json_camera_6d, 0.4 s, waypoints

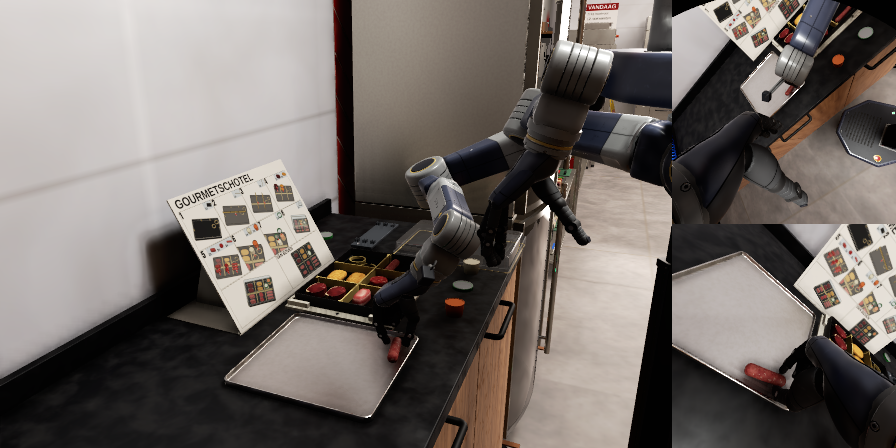R 111 213 1029, 8 95 29, -91 -5 42, 11, tips 15 28 124, 16 65 126, 6 43 74, -10 40 66, -21 39 59. L 281 31 770, 34 93 10, 78 -23 -58, 96, tips 15 12 123, 21 -106 124, 4 -106 125, -13 -107 122, -28 -104 102. Base. Camera 549, -3 -95 -31
{"right": {"position": [0.111, 0.213, 1.029], "rotation": [-0.413, 0.292, -0.863, -0.908, -0.054, 0.416], "gripper": 0.011, "thumb": [0.015, 0.028, 0.124], "index": [0.016, 0.065, 0.126], "middle": [0.006, 0.043, 0.074], "ring": [-0.010, 0.040, 0.066], "little": [-0.021, 0.039, 0.059]}, "left": {"position": [0.281, 0.031, 0.770], "rotation": [0.520, -0.274, 0.809, 0.783, -0.225, -0.579], "gripper": 0.096, "thumb": [0.015, 0.012, 0.123], "index": [0.021, -0.106, 0.124], "middle": [0.004, -0.106, 0.125], "ring": [-0.013, -0.107, 0.122], "little": [-0.028, -0.104, 0.102]}, "base": [0.000, 0.000, 0.000]}

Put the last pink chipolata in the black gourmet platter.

{"right": {"position": [0.111, 0.214, 1.028], "rotation": [-0.253, 0.311, -0.916, -0.964, -0.006, 0.264], "gripper": 0.011, "thumb": [0.015, 0.028, 0.124], "index": [0.016, 0.064, 0.126], "middle": [0.006, 0.044, 0.074], "ring": [-0.010, 0.040, 0.065], "little": [-0.022, 0.039, 0.059]}, "left": {"position": [0.281, 0.030, 0.770], "rotation": [0.520, -0.273, 0.809, 0.783, -0.225, -0.579], "gripper": 0.096, "thumb": [0.015, 0.012, 0.123], "index": [0.021, -0.106, 0.124], "middle": [0.004, -0.106, 0.125], "ring": [-0.013, -0.107, 0.122], "little": [-0.028, -0.104, 0.102]}, "base": [0.000, 0.000, 0.000]}
